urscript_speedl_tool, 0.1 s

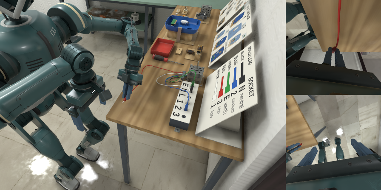R -155 487 404, 0 100 0, -43 0 -90, 110. L -70 669 662, -20 88 -44, 82 -9 -56, 12. Base. Camera 730, 1 71 71, 100 -1 0

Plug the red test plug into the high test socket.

speedl(in_tool([0.000, 0.000, 0.000, 0.00, 0.00, 0.00]), a=5) # right
rq_move(0) # right
speedl(in_tool([0.009, 0.193, -0.065, -0.02, 0.90, 0.59]), a=5) # left
rq_move(255) # left
set_base([0.000, 0.000, 0.00])
